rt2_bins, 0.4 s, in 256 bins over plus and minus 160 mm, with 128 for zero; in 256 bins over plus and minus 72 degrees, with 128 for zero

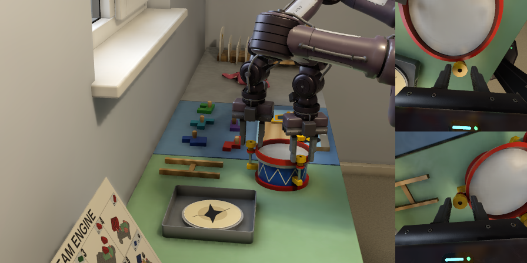R 503 -47 113, 0 0 -100, -100 -9 0, 39. L 345 1 111, 0 0 -100, -87 -50 0, 39. Base. Camera 59 1449 745, 35 -86 -36, -92 -38 1

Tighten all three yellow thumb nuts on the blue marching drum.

0 128 128 127 128 128 128 255 128 128 128 128 128 128 254 128 128 128
